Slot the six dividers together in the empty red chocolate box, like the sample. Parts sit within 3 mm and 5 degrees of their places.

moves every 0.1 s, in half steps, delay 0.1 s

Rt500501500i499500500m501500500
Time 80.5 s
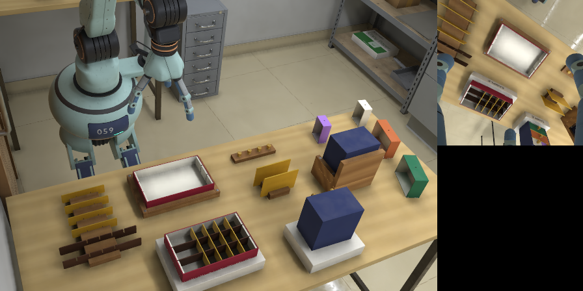C543 R483688481499600501590500544142t500418647i571541647m429541647e438627555

Rt500512500i490494500m510494500
R500500498498502500500
R497502496498510498500t500510499i491495499m509495499
R497506493500518498500t500507499i491495499m509495499
R493510487500532500500t500506500i490495500m510495500
R490516480500546500500t500505500i490494500m510494500
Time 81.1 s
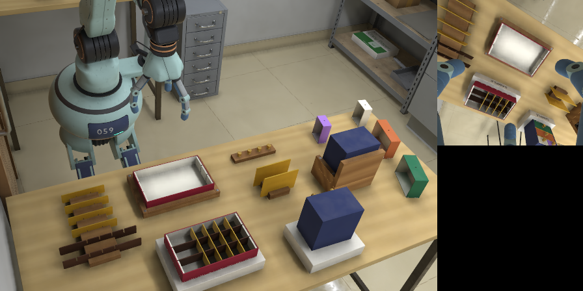C543 R482688480500600500593500538118t500432646i558534647m442534647e438627555

R487522472500564500500t500506500i489494500m511494500
R483526467500578500500t500507500i490494500m510494500
R480532461500590500500t500508500i490494500m510494500
R478538457500602498500t500508500i490494500m510494500
R477540455500608498500t500509500i490494500m510494500
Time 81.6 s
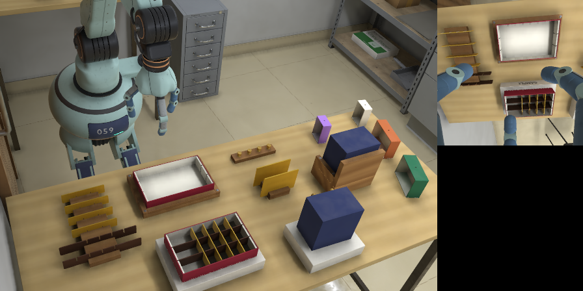C543 R478695472499600500597501474088t500442647i543525647m457525647e439629550

R477542455500610498500t500509500i490494500m510494500
R477544454500608500500t500511500i490494500m510494500
R475544454500610500500t500512500i490494500m511494500
R477544455500610500500t500512500i489494500m511494500
R477546455500610498500t500512500i489494500m511494500
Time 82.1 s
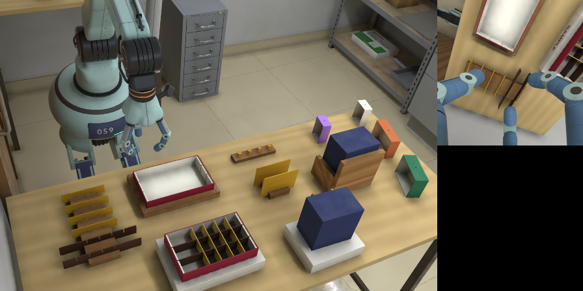C543 R472706460500600500527500404055t500458647i528516647m472516647e440634540

R477546454500610498500t500512500i494496500m505497500
R475544454498610500500t500512500i495497500m505497500
R477546455500610500500t500512500i497498500
R477544454500610498500t500503499i494496498m506496498
R477544454498608500500t500510496i484491492m516491492
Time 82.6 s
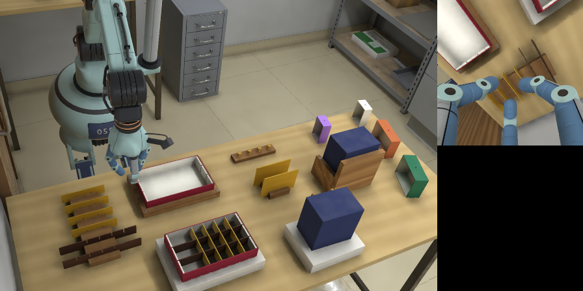C543 R465719447500600501429500429026t500477647i518510647m482510647e441641529

R477544455498610500500t500504499i495497498m505497498
R477544455500610498500t500510497i491495495m509495495
R477546454500610498500t500498502i508505504m492505504
R477546455500604500500
R480544459498598500500
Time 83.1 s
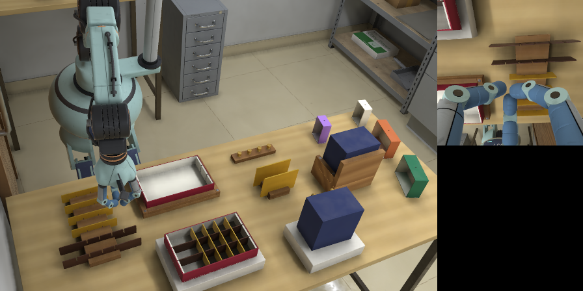C543 R459731435500600501403500525005t500486644i508504643m492505643e440652518

R481544465498586500500
R484544470500574500500
R488544478500558500500
R493542483498538500500
R496536491498524500500
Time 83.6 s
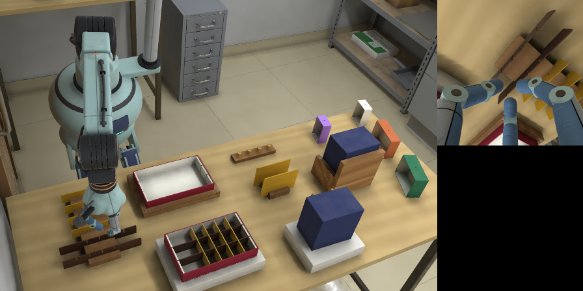C543 R454744426500600501447499585020t500481646i515509646m485509646e439663509

R497534494500514500500
R497526496
R500522500
R500516502
R500510500
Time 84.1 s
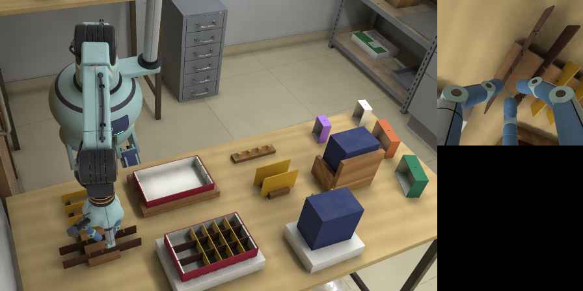C543 R454752424500600500458500591020t500481646i515509646m485509646e439666507

R500506500
R500504500
hold
hold
R500502500
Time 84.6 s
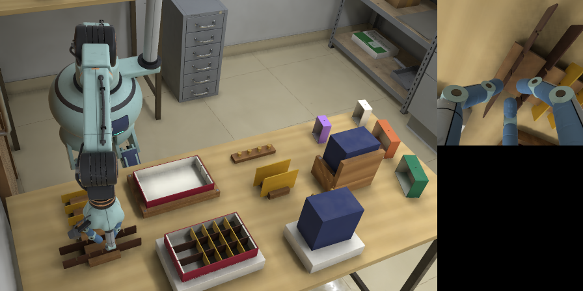C543 R454754424500600500458500591020t500481646i515509646m485509646e439667506

R502510498
R506520497500502500500
R506526497
R502528498
R500524500
